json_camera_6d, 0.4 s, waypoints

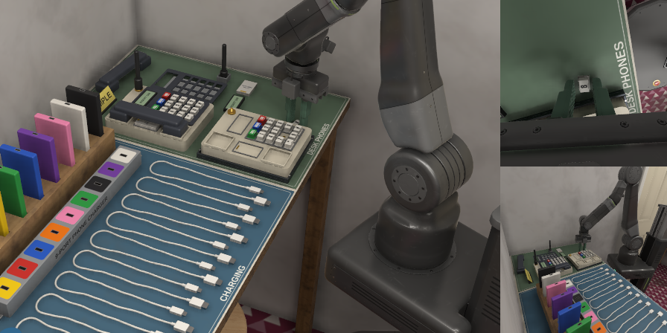R 100 -102 1717, -3 78 63, 80 39 -45, 23. Base. Camera 1013, 3 -78 -63
{"arm": {"position": [0.100, -0.102, 1.717], "rotation": [0.596, -0.489, 0.637, 0.802, 0.394, -0.449], "gripper": 0.023}, "base": [0.000, 0.000, 0.000]}

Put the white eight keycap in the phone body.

{"arm": {"position": [0.100, -0.102, 1.717], "rotation": [0.596, -0.489, 0.637, 0.802, 0.394, -0.448], "gripper": 0.010}, "base": [0.000, 0.000, 0.000]}
